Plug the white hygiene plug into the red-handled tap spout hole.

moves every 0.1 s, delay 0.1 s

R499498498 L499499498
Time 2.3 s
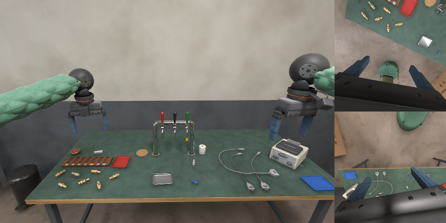C523 R602576365500600500403500477110e688560281 L419591400500600500597500523110e342564303

R498501501500501501500
R497504505499503501494
R494511512497507503500
R490519520495510505489
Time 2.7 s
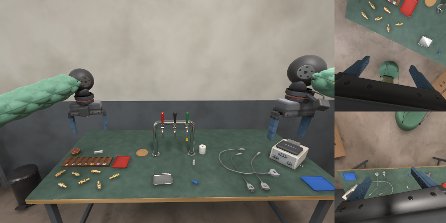C523 R601578368499600499402498481108e688559282 L419591400500600500597500523110e342564304

R488525526493513507500
R487528529493515508495
R486530531493515508500
R486529531493515508495e486481527
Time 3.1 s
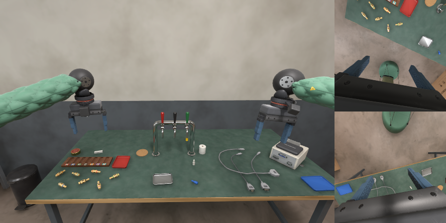C523 R596590379487599489401487501094e685554288 L420591400500600500597500523110e342564303

R486529532493516508500e484480529
R486528531493516508495
R486530532493516509500
R486530533493516509495
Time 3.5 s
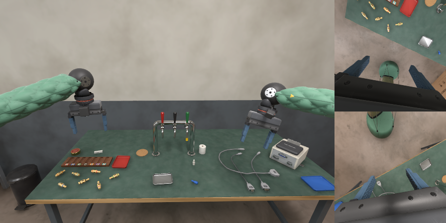C523 R590603394472594482406477526084e680548298 L419591400500600500597500523110e342564303

R486530534493516508500e478491536
R485529533493516508495e477493536
R485528533493516508500e477498535
R486528533493516508495e476503536 L499498498
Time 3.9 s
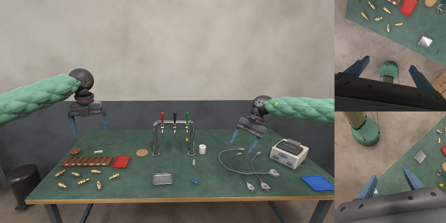C523 R584617408457588480418471550074e673546309 L420591400500600500597500523110e342564303

R486528534493516508500e475506536
R486528534493516509494e475510535
R486527534493516508500e474513535
R486528535493517508495e472515536
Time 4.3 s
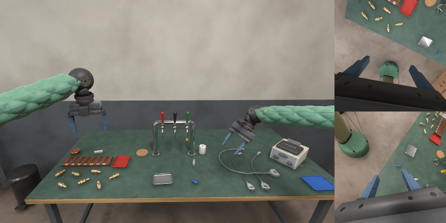C523 R579630424442579482436470571063e665548321 L420591400500600500597500523110e342564303

R486528534493516508500
R486528534493516508495
R486528534493516508500
R487528534494516508495e470528531
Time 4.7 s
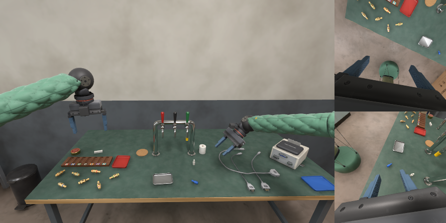C523 R573643439430570488458473587053e655555333 L420591399500600500597500523110e342564302

R486528535493517509500e468532531
R486527535493517509493e467533530
R486528534493516508500
R485528533493516508500
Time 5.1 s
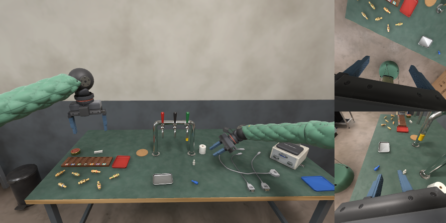C523 R568657454420560498483480597041e645566343 L420591399500600500597500523110e342564302

R484530532493517508500
R484529529493517508500
R481529523493516508500
R479528515494515508500e470536514
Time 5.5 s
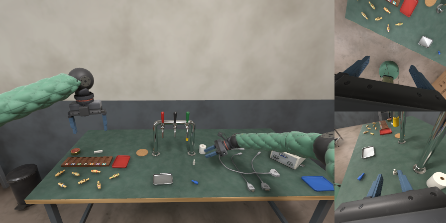C523 R561670468415551512509492599041e635580350 L420591399500600500597500523110e342564302

R481522509495512506500
R486513505497508504500
R493505501499504502500
R497500499
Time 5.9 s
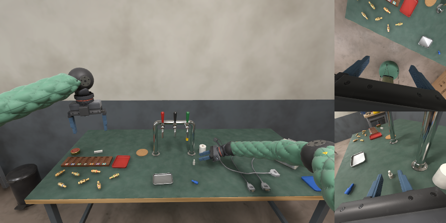C523 R555680472414546521523500597041e629589352 L420591399500600500597500523110e343564302

hold
hold
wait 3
R499496497
hold
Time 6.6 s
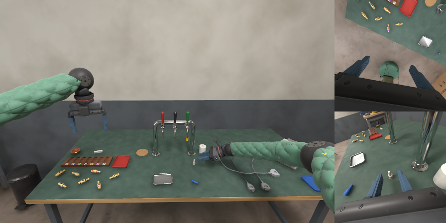C523 R554680472413545521524500597041e629590352 L420591399500600500597500523110e343564302

hold
hold
R497501499500500500496
R493505499
R488512499500500500495
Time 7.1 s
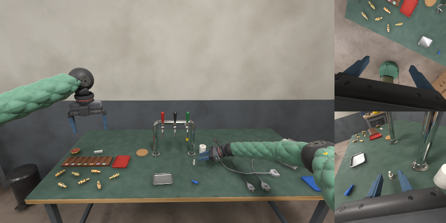C523 R554680472413545521524500597041e629590352 L420590399500600500597500523110e343564302

R485517499500500500495
R485518500
R488515501500501500495
R490511500
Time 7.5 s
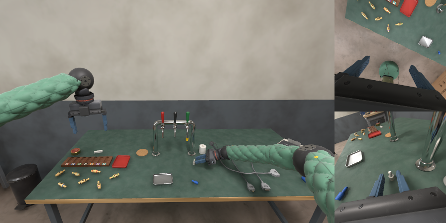C523 R549687472413545521524500597032e624596354 L420591399500600500597500523110e343564302

R493507500
R496502499
hold
hold
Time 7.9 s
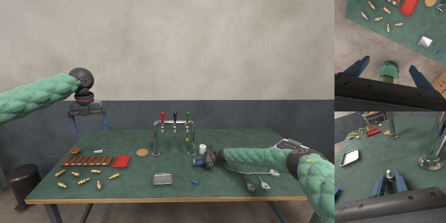C523 R545692473413545521524500597027e621599355 L420590399500600500597500523110e343564302

R499497499500500499495
hold
hold
R500498498501500500495
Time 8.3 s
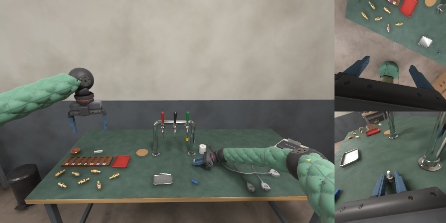C523 R545691473414546522524500597022e620599355 L420590399500600500597500523110e343564302

hold
R500498498500500500495
hold
R499498499500500500495
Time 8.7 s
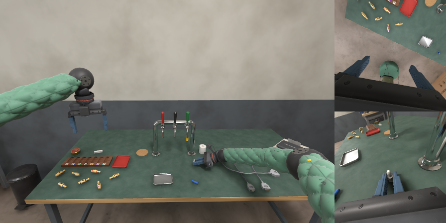C523 R546691473414546522524500597015e621599355 L420590399500600500597500523110e343564302

hold
hold
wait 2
R499492498
R499484498500501500500e492496505
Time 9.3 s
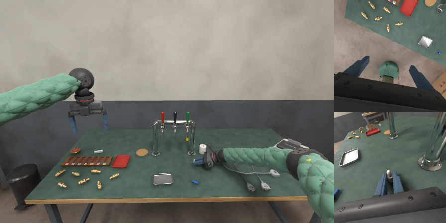C523 R545691473414545522524500597015e621599355 L420591399500600500597500523110e343564302

R495472499500504500500
R489465500500507500500
R478468500500512500500
R467476501500516500500
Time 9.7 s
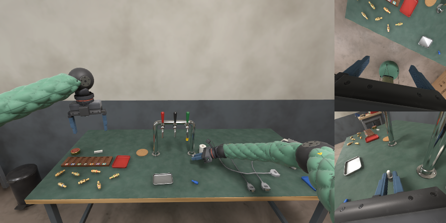C523 R542680473416545529532500595015e626591354 L420591399500600500597500523110e342564302

R461482501500518500500
R462484501500518500500e489497507
R463485500500518500500e486500509 L499499499
R462484500500518500500
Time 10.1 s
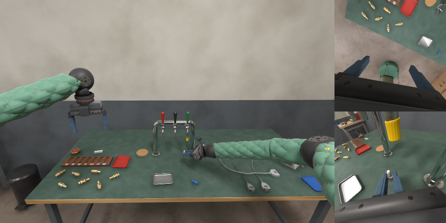C523 R526673474426545550556500583015e629586353 L420591399500600500597500523110e343564302

R463483500501518500500
R463482500501519500500
R464483500500519500500
R465484500500518500500
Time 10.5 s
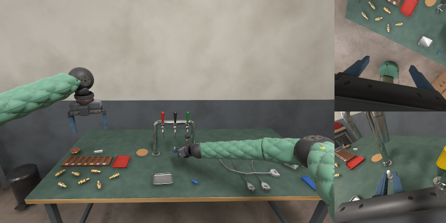C523 R510666475442545568576500565015e625586355 L420590399500600500597500523110e343564302

R466484500500517500500e467513514
R471484501500516500500 L500499499
R476482503501514500500
R481482504501512499500
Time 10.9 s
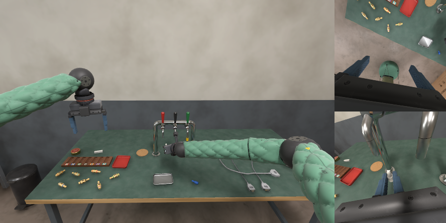C523 R497660476460545580590501544015e616590359 L420591399500600500597500523110e343564302

R489483506500509500500
R495485505500506500500
R500491503
R499495500500501500500
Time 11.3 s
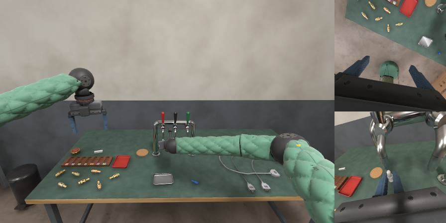C523 R493654478470545584594500533015e609589362 L420591399500600500597500523110e343564302

hold
hold
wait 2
R501499499
R502500499
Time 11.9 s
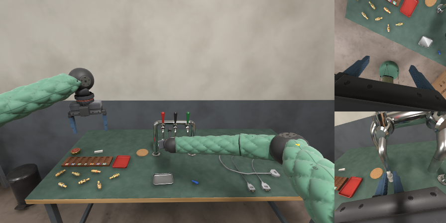C523 R493654479471545584594500533015e609588363 L420591399500600500597500523110e343564302

hold
hold
hold
R500494499
R501491500
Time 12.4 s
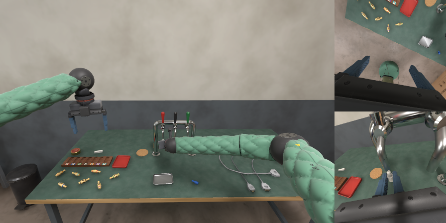C523 R494654479471545584594500533015e609588363 L420591399500600500597500523110e343564302

R501490500
R500491499
R500490499
R500489499
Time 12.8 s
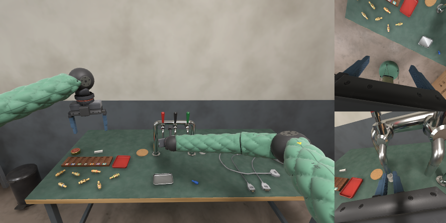C523 R494651479471546584594500533015e609586363 L420591399500600500597500523110e343564302

R500488500
R500488500
R500486500 L500498498
R500485500
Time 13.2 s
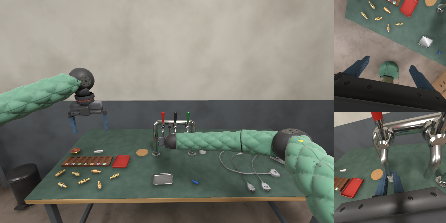C523 R494649478471547584594500533015e610584362 L420591399500600500597500523110e343564302

hold
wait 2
R500493500
R500495499
R500497499
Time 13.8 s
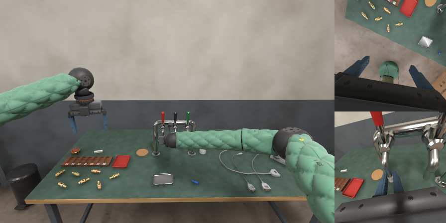C523 R494648478471547583594500533015e610583362 L420591399500600500597500523110e343564301

R500499499
R500500499
hold
hold
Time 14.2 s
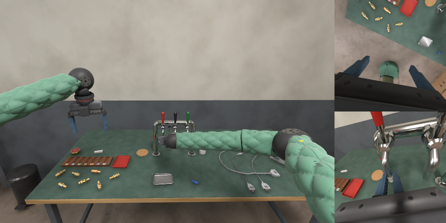C523 R494648479471546584594500533015e610584363 L420591399500600500597500523110e343564302

hold
R500498499501500500492
R500495498
R500493498
R501490497
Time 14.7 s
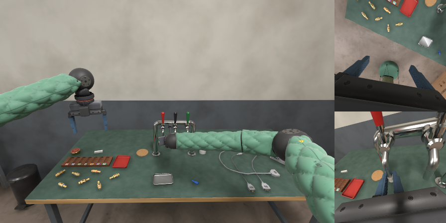C523 R494648479471545584594500533014e610584363 L420591399500600500597500523110e343564302

R501487497
R501486497501500500500
R501487497
hold
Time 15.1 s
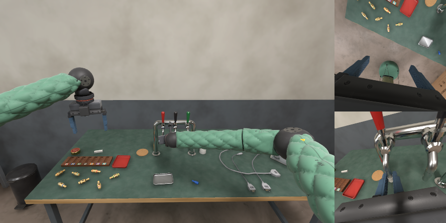C523 R494646478471546584594500533014e611582362 L420591398500600500597500523110e343564301

hold
R501489497
R501487496
hold
hold
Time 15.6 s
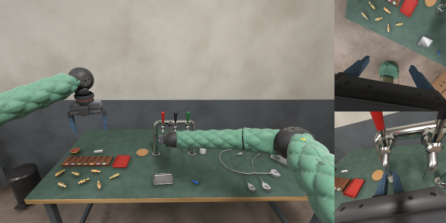C523 R494646477471547583594500533014e611582361 L421591398500600500597500523110e343563300

hold
R500490497
R500494498
R500497499
